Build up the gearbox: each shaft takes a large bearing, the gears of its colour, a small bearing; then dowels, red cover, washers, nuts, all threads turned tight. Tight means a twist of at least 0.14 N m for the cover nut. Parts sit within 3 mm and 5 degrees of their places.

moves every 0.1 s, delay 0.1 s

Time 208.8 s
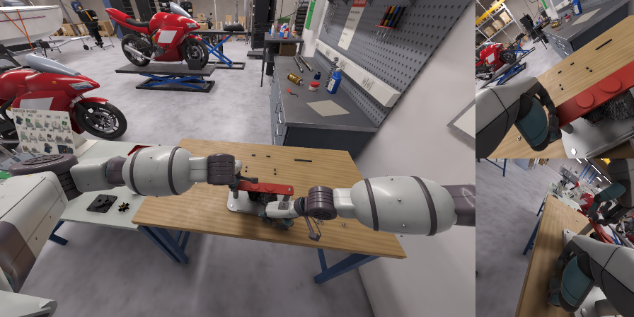C545 R539670321500600500409500541012t524535633i526580634m509554593e654557274 L499643352500600500488500401000t525456633i528432634m508444581e379584315

Rt499499501i498504503
R503504501 Lt500501500i500499500
Lt500501500i500498500
Lt500502500i500497500
Ri499503503 Lt500506501i499493500m500500502
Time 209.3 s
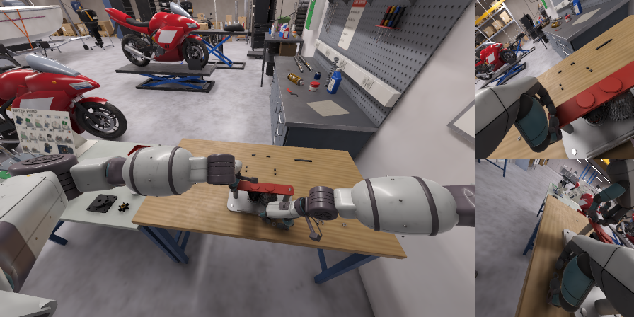C545 R539669321499600500409499541013t524535633i526581635m509554593e654557274 L499643353500600500488500401001t525458633i528430634m508444581e379584315

Lt500506500i499492500m500501506
Lt500503500i499494501m500500507
Li499497501m500500507
Ri499504503 Lt500498500m500500506
Rt501500499
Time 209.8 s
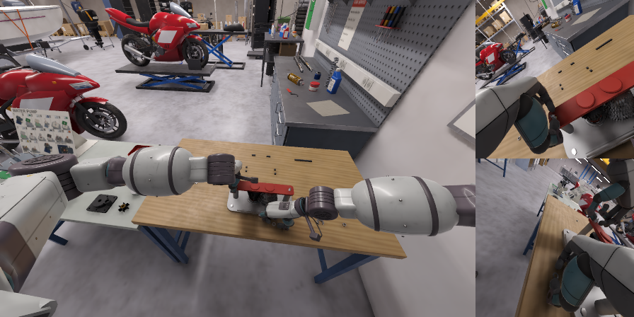C545 R539669321499600500409499541013t524535634i526581635m509554593e654557274 L499643353500600500488500401010t524463633i527422635m508445590e379584315

Lt500499500
hold
hold
Ri498504504 L501501501
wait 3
Rt500502501i500499502 L495492504t499502500i499498500
Rt499504501i500495501 L486487507500501500500
Ri501495500 L471493513500504500500t500501500e471481485
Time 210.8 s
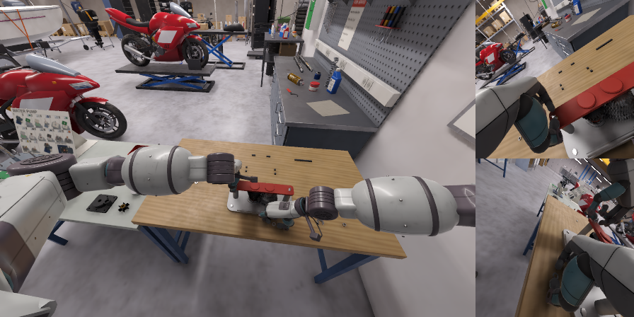C545 R539669321499600500409499541010t524537633i526579635m509554593e654557274 L496640354500600500488500401010t524463633i526420635m508445592e377583314

Rt500503500i501495500 L458508517500507500500e460481473
Ri500496501 L449517521500509500500e456483466
Rt500502500i500496501 L448521521500510500500e458485463
Rt500503500i500496501 L448524521500510500500e463486464
Rt500503500i500496501 L449523522500510499500e468485466
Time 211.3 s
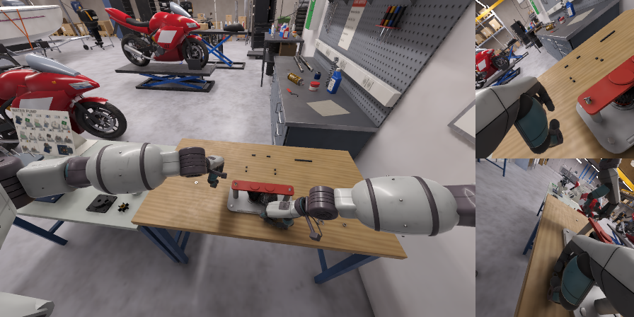C545 R540669321500600500409500541003t524540633i527573634m509554593e655557274 L476646361499600500475500403011t524464633i526420635m508445592e362576302

Rt500504500i500496501 L449523522500510499500e472486469
Rt500499500i500501501 L449524521500510499500e477487472
Rt500501499i500499500m500500499 L452525519500509500500e482490477
Rt500503498i500498499m500499496 L457523518501508500500e487492483
L470522512500506500500
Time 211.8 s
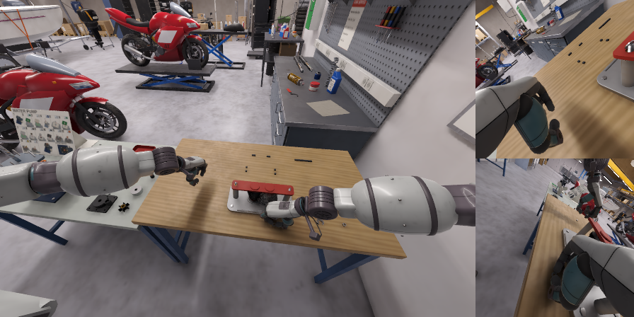C545 R540670322500600500409500541001t524541633i527571634m509554592e654557274 L450660373499600500458499409011t524464633i526420635m508445592e348569287

Ri500497500m500500496 L482518508500503499500
Rm500500496 L493510504
Rm500500496
Rt501504499m500500496
hold
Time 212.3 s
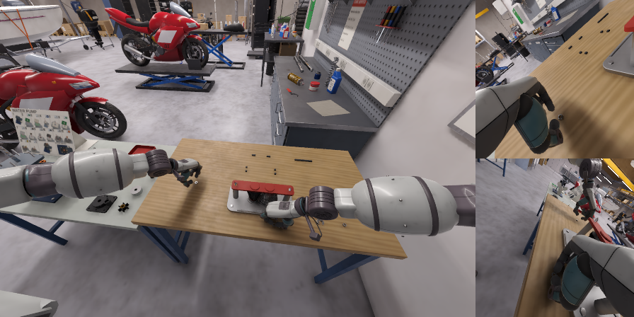C545 R539669321499600500409499541000t524541633i527571634m509554586e654557274 L445664374500600500455500411011t524464633i526420635m508445592e347569285

Rm500500497 L501501500
R502501499
R502496499m500501498
R501486500e502488499
R500474500e503481498
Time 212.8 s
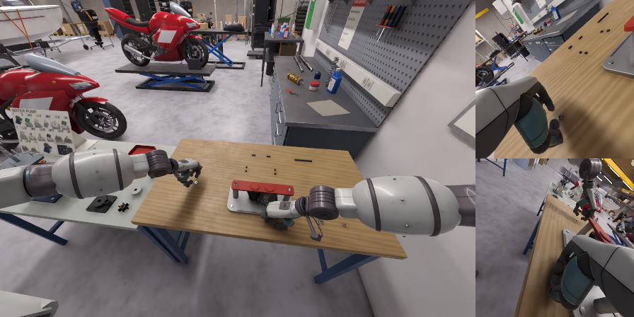C545 R540668321500600500409500541000t524542633i527571636m509555582e655557273 L445664374500600500455500411011t524464633i526420635m508445592e347569285

R500462500t500502499i500498498e505474495
R500453499t500501499m500500502e507470492
R500453501499504500500e508475488
R502464503499511500500t500502499i500498499m500500502e508490485
R504477504499516500500t500503499e508503484 L500500500
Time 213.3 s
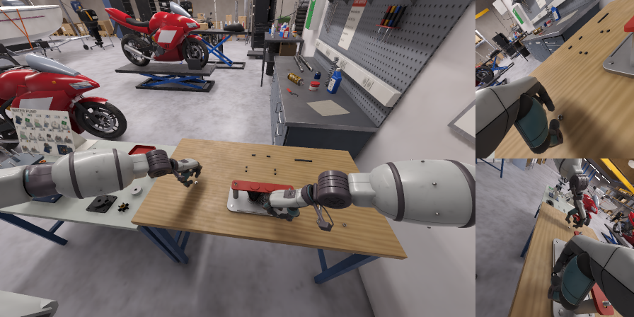C545 R540648322500600500411500545001t524542633i527571635m509555583e658545270 L445664374500600500455500411011t524464633i526420635m508445592e347569286

R505484505500519500500i500497499e508509485
R507485508500520500500t500504499m500500499
R508486510501520500500m500500498
R509489511501520500500i501496499
R509491512501519500500
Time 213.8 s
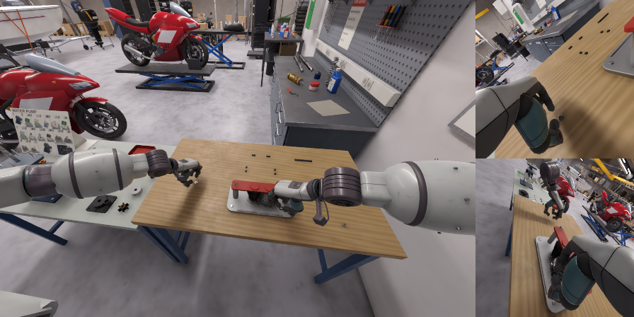C545 R543640325500600500430500571000t524542633i527571635m509555582e661548262 L445664374500600500455500411011t524464633i526420635m508445592e347569285

R510493513500519500500i501496498m500500499
R511494513500520500500
R511496513500520499500e499503502
R511496513501519499500e498502504
R510496513501519499500e497502506
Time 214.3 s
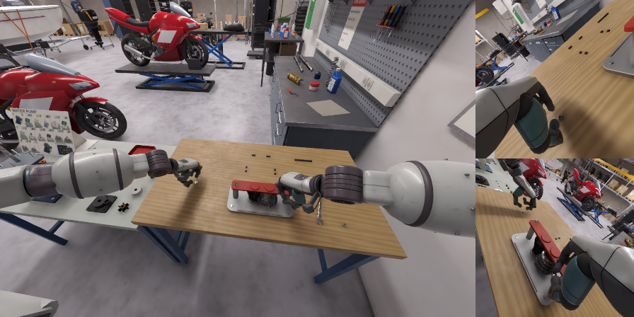C545 R548637332500600499458500591000t524542634i527570635m509555581e662551261 L445664374500600500455500411011t524464633i526420635m508445592e347569286

R510497513500520500500e497505507
R511495514500520500500e496504508
R511497514500519499500e495503511
R511498513501519499500e494503512
R511499513501519499500
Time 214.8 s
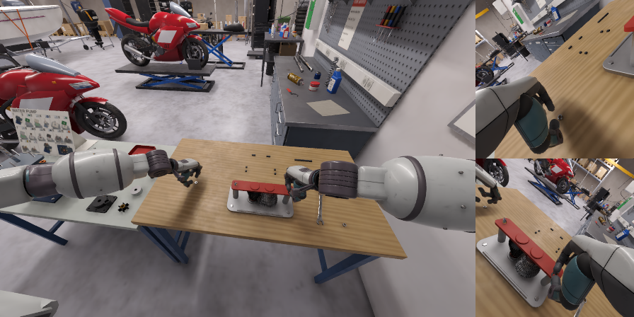C545 R554635338499600499490500600000t524542634i527570635m509555581e660552264 L445664374500600500455500411011t524464633i526420635m508445592e347569285

R510501512500517499500
R509505511500512499500
R506507508500507499500
Ri500497498
R501501501t501502499i500498499m500500501
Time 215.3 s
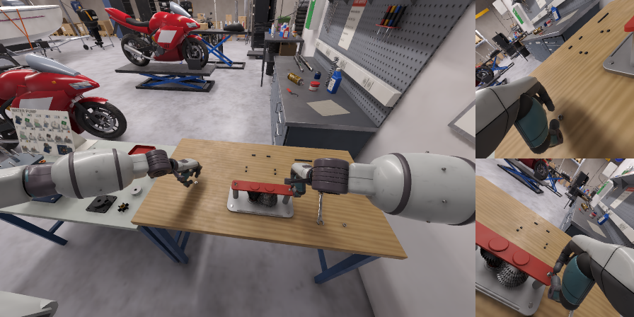C545 R558636343500600500513500599000t524542634i527570635m509555581e658554268 L445664374500600500455500411011t524464633i526420635m508445592e347569285

Rm500500502
Rm500500503
R499500501 L500501500
R497502504 L502504500
R494504507 L504507499
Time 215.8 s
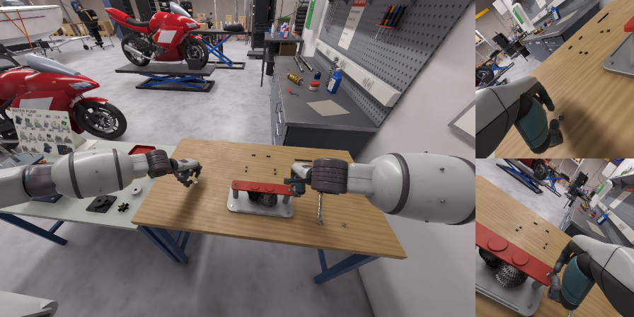C545 R558636344500600500512500599001t524542634i527570635m509555584e658555268 L445664374500600500455500411011t524464633i526420635m508445592e347569285

R495506506 L506509499
R497506503 L506508500
R500506500 L504506500
R500506499 L502505499
R500506499 L500507499
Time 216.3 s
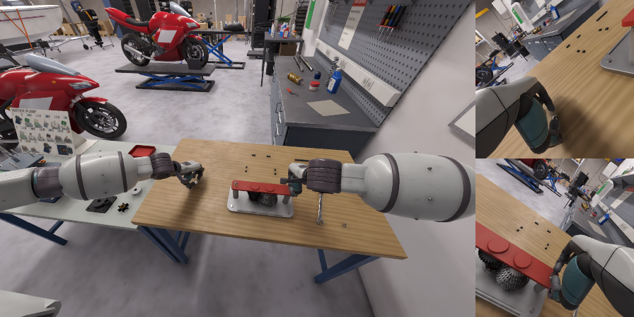C545 R557639345500600500512500599000t525542633i527570635m509555584e656556271 L447668374500600500455500411011t524464633i526420635m508445592e349571287

R500507500t500502499m500500501 L499510500
R501508500 L499508501
R501509500t500503500
R501509500i500497499m500500499
hold
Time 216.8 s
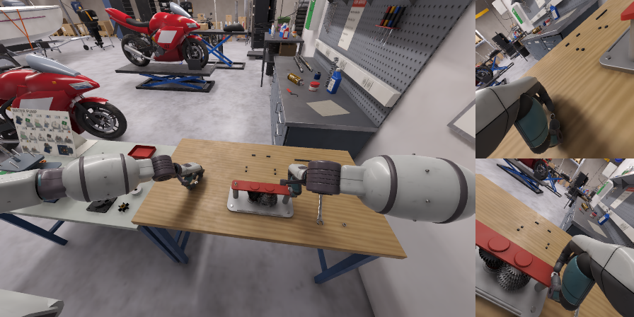C545 R557641345500600500512500599000t524542633i527571635m509555585e656557271 L447670374500600500455500411010t524464633i526420634m508445592e349572287

Rm500500498
Rt501504498i501497499m500500498
Rm500500498 Li500499502
Rt500502499i500498499m500500499 L500500500
Rt500499500i499500500m500500501 L500498500i500498502
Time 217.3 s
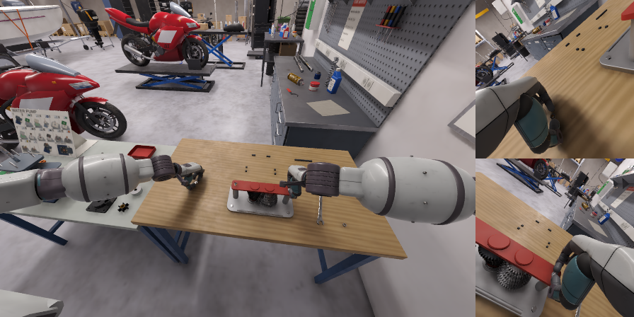C545 R557642345500600500512500599000t524543633i528570635m509555582e656558271 L447670374500600500455500411010t524464633i526421635m508445592e349572287

L500498500
Rt500499500i500501500 L500498501i499498501
Rt500498500i500502500
Ri500502500 Li500500499
Rt500495500i499507500m500500504 Li500501499
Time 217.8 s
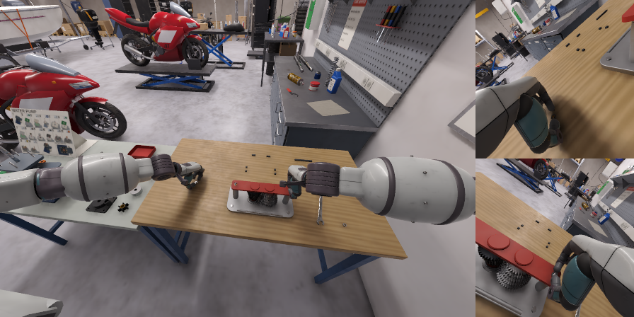C545 R557642345500600500512500599002t524541633i527572635m509555583e656558271 L447669374500600500455500411011t524464633i526419636m508445592e349572287

Rt500497500m500500507
Rm500500507
Rm500500505
Ri500501500
Rm500500502
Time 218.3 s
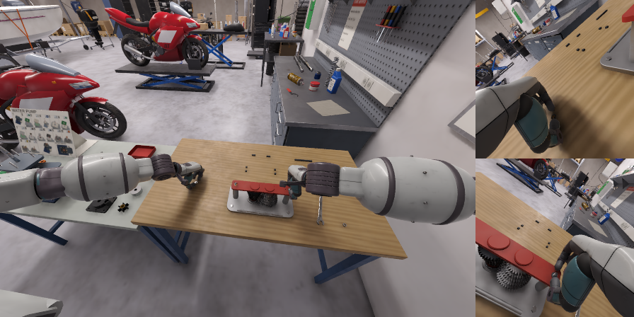C545 R557642345500600500512500599009t524537633i526578635m509555592e656558271 L447669374500600500455500411011t524464633i526419636m508445592e349572287

hold
hold
hold
L500500499
L499500499
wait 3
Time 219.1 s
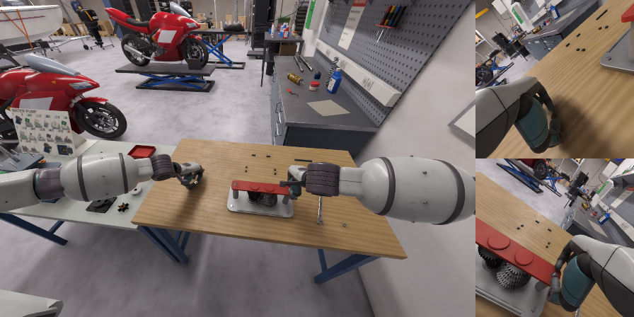C545 R557642345500600500512500599009t524537633i526579635m509555593e656558271 L447669374500600500455500411011t524464633i526419636m508445592e349572287

R504492498t500499500i500501500e503492496 Lt500498500i501504500
R511486495500499500500 Lt500496500i501505500
R526490489500495500500 Li501505500
R539504482500491500500 Lt500497500i501505500
R547514479500488500500e527494438 L501500499t500498500i500505500
R549518479500487501500e523492437 Lt500498500i500505500
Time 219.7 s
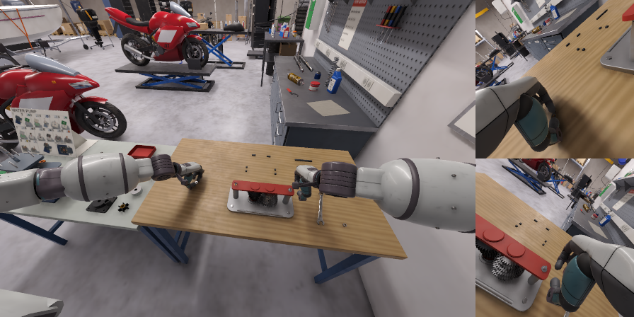C545 R566639341501600500506500600010t524537633i526580635m509555593e662555259 L447670374500600500455500411004t524460633i527426636m508445592e349572286

R548520479499486501500e519492439 Lt500497500i500505500
R547521479499486500500e515495441 Lt500496500i501505500
R547520479500487500500e511494445 Lt500500499i500501500
R548520479500487501500 Lt500498499i500503498m500500499
R548521479500487501500 Lt501496498i501504497m500501496
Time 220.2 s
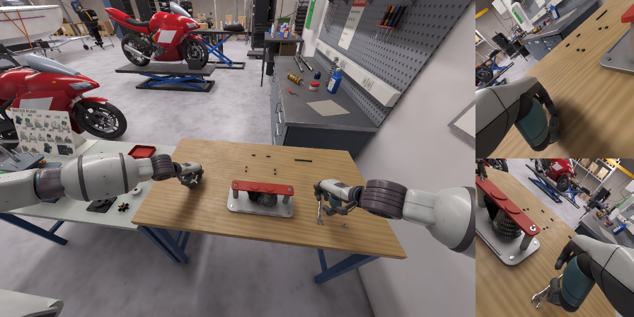C545 R589649331501600500483500599010t524536633i526580635m509555593e671551230 L447669374500600500455500411000t524458634i527431637m508445592e349572287

R548521480500487500500 Lt501495498i501505497
R544521481500488500500 Lt501494497i501506497m500500496
R538520484499489501500 Lm500500496
R526519488499492500500 Lt501494498m500500496
R516517493 Lm500500496
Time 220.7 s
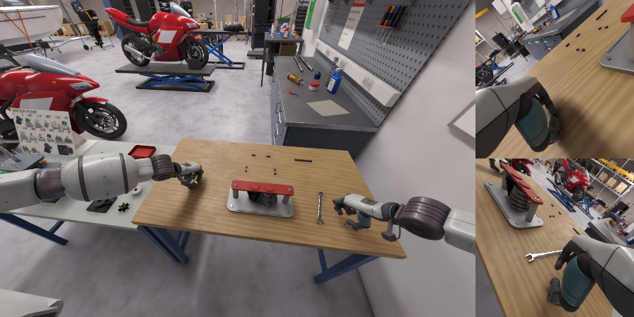C545 R611659322500600500462500593010t524536633i526580635m509555593e672549211 L447670374500600500455500411000t524458633i527431636m509446587e349572287

R506510497500498500500
R502503500 Lm500500496
hold
R500500500 Lm500499497
hold
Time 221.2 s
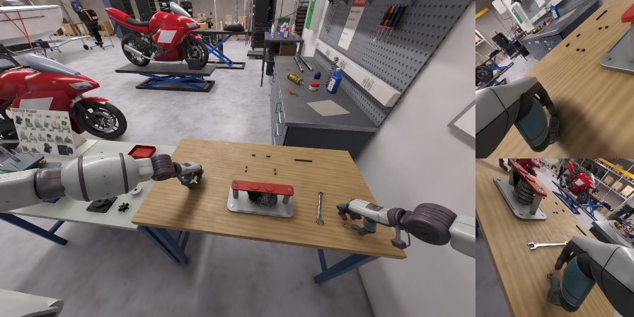C545 R616664320500600500458500591010t524536633i526580635m509555593e672550210 L447670374500600500455500411000t524459634i527431636m509446581e349572287

L500498500
L501493500
L505485498
L510478496
L520473491500501500500
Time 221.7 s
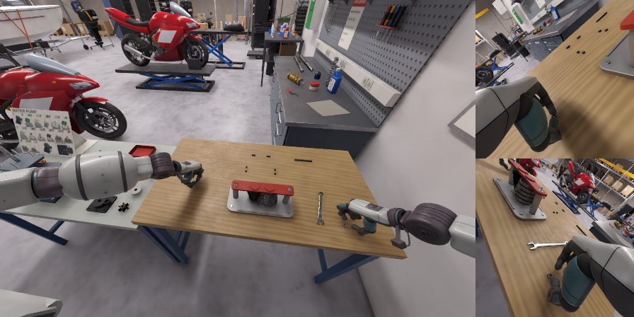C545 R616664320500600500458500591010t524536633i526580635m509555593e672550210 L448666373500600500455500411000t524459634i527431636m509445579e349571287

L532471485500502500500e505494510
L542471481500503501500
L545471480500503501500
L546473480500503500500
L545472480500503500500
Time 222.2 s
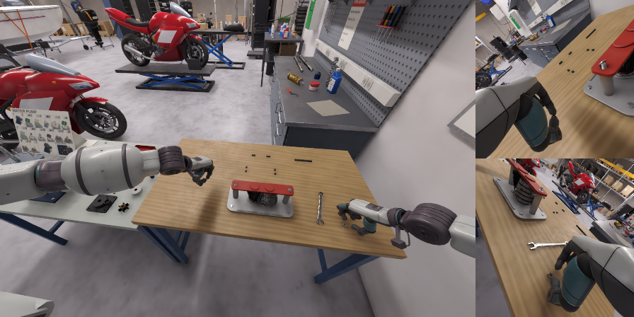C545 R616664320500600500458500591010t524536633i526580635m509555593e672550210 L466652365500600500452500412000t524459634i527431636m509445579e351570291

L545473480499503500500e519501525
L546473479499503500500e522500527
L545475480e524501527
L541478482500502500500e524502525
L533486486500502500500
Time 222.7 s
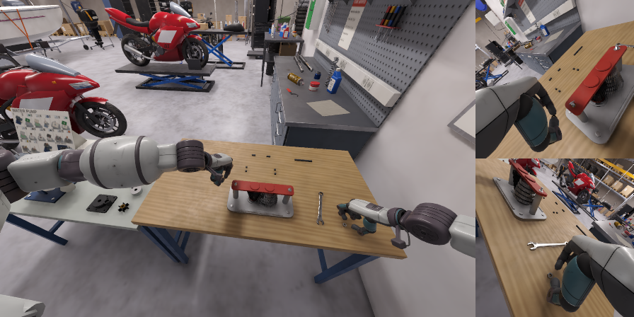C545 R616664320500600500458500591010t524536633i526580635m509555593e672550210 L488638356500600500449500414000t524459634i527431636m509445579e361571303

L523496490
L512502494
hold
hold
L500500500
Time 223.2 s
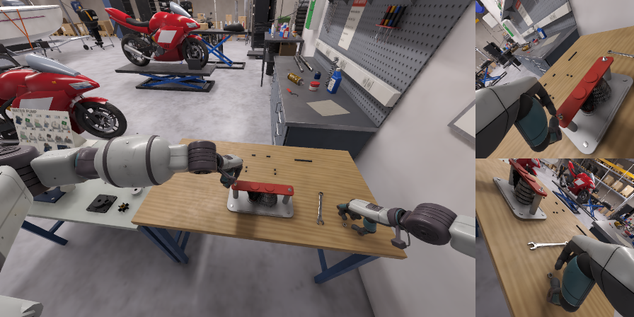C545 R616664320500600500458500591010t524536633i526580635m509555593e672550210 L496636352500600500447500415000t524459634i527431636m509445579e368573309

hold
R500501500 L501501501
R498504501 L506502502
R496507501 L510504502
R495509502500501500500 L509504502
R496509502 L504504501
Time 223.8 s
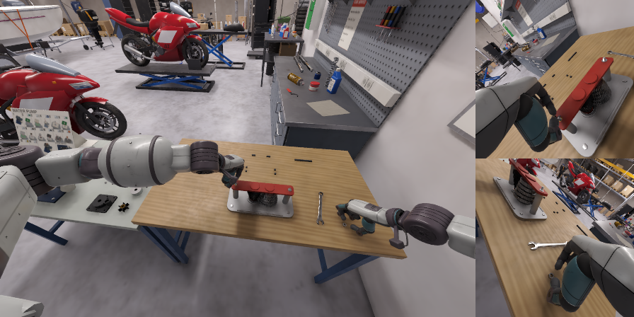C545 R615665320500600500458500591010t524536633i526580635m509555593e672550211 L498637352500600500447500415000t524459634i527431636m509445579e370574311

R497507501 L500504500t501493497i501505498m500499499
R499505500 L499504499
R500507499 L499504500
R500509500 L500506500
R500507500
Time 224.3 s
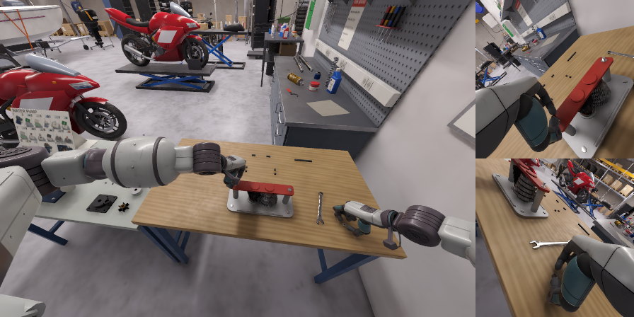C545 R614668320500600500459500591010t524536633i526580635m509555593e672551214 L499639353500600501447501415001t524458634i527431636m509444579e371575311

hold
R500503500i499501501
Ri499502502
hold
hold
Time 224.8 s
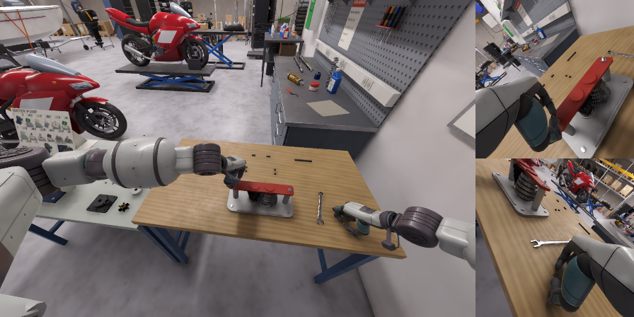C545 R614670321500600500459499591010t524536633i526579634m509555593e672552215 L499639353500600501447501415000t524458633i527430636m509444578e371576311

hold
Rt501500501
Ri499503503
hold
R500500500 L499503502
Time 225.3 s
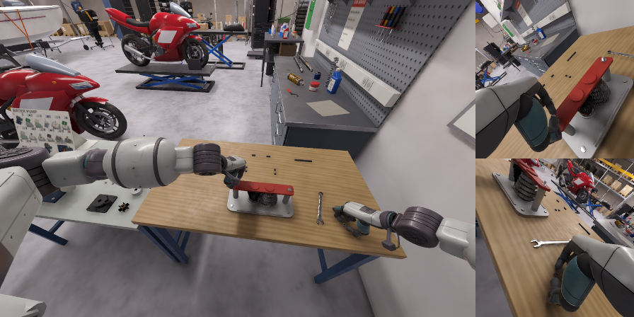C545 R614669321500600501459499591010t524537633i526579634m509555593e672551215 L499639353500600501447501415000t524458633i527430636m509444578e371576311

R500498500t501499500
R500498501t500499500i499503503
R500499501i499503502
Rt499500500 L498501500
Ri500502500 L498501499
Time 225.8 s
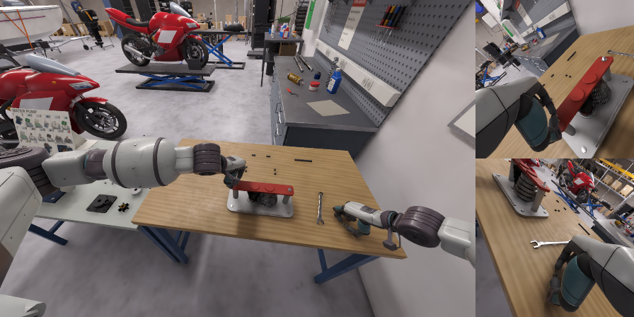C545 R613669320500600500459500591011t525536634i526581637m509555593e672551214 L499639353500600500447500415000t524458633i527430637m509444578e370575311

L499501499
Ri500500499
L501502499
Ri500499499
Ri500498499 L501501499
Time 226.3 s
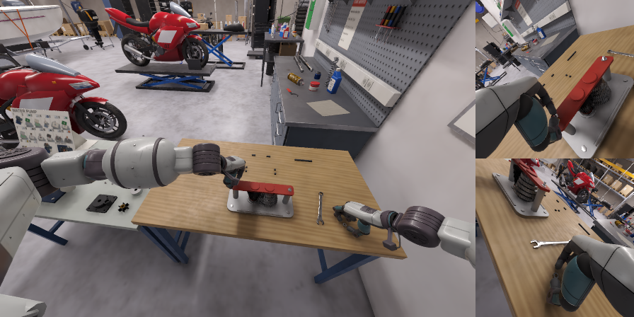C545 R614669320500600500459500591012t524536634i526582636m509555593e672551214 L499639353500600500447500415000t524457633i527430637m509444578e370575311

L501501500
hold
L501501501
hold
L500501502
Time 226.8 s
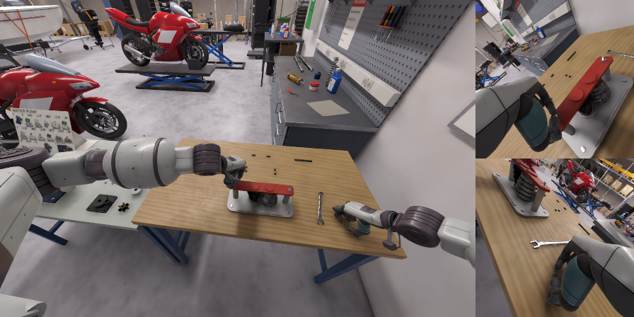C545 R614669320500600500459500591011t524536634i526580635m509555593e672551214 L499639353500600500447500415000t524458633i527430637m509444578e371576311

hold
L499502501
hold
L499503499
hold
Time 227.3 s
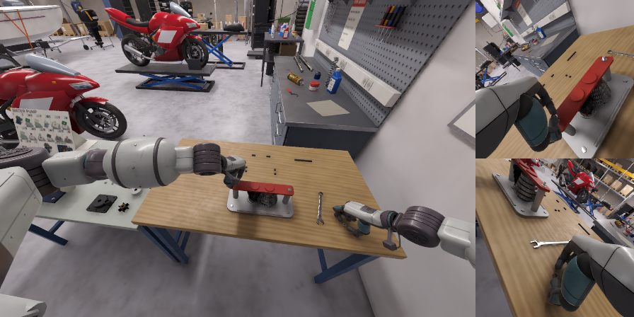C545 R614669320500600500459500591011t524536634i526580635m509555593e672551214 L499639353500600500447500415000t524458633i527430637m509444578e370576311

hold
Lt501495499i501507496
hold
hold
L500502501
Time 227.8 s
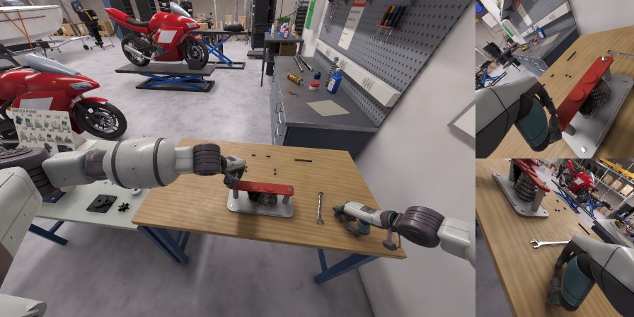C545 R614669320500600500459500591011t524536634i526580635m509555593e672551214 L499639353500600500447500415000t524458633i527430637m509444578e370576311

L500501502
L499501501
hold
L498501499
hold
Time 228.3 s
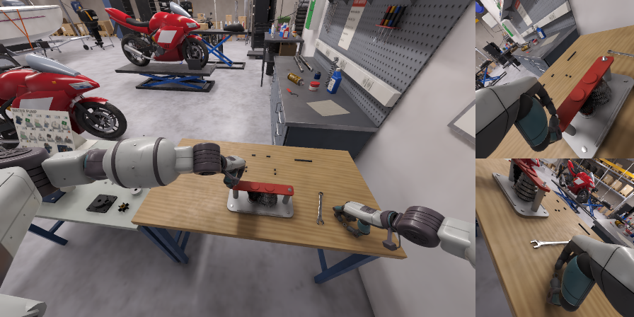C545 R614669320500600500459500591011t524536634i526580635m509555593e672551214 L499639353500600500447500415000t525458634i527430637m509444578e370576311

L499502498
L500502498
L501502498
hold
L502501499
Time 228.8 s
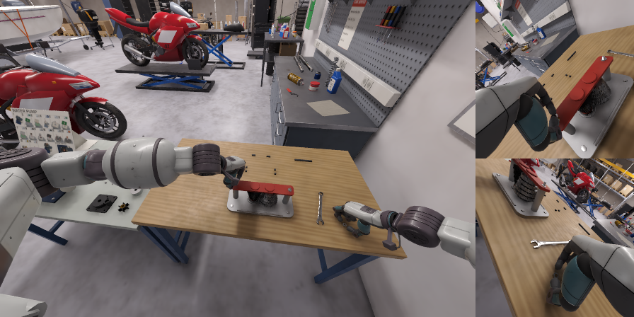C545 R614669320500600500459500591011t524536634i526580635m509555593e672551214 L499639352500600500447500415000t525458634i527430637m509444578e370576311

L502501500
L502500501
L501500501
L501500502
hold
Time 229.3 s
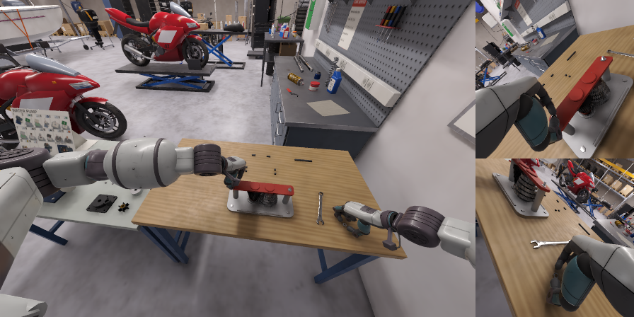C545 R614669320500600500459500591011t524536634i526580635m509555593e672551214 L499639352500600500447500415001t525459635i527431636m509444578e371576311

L500500503
L499500503
L499501502
L499502500
Le500497501
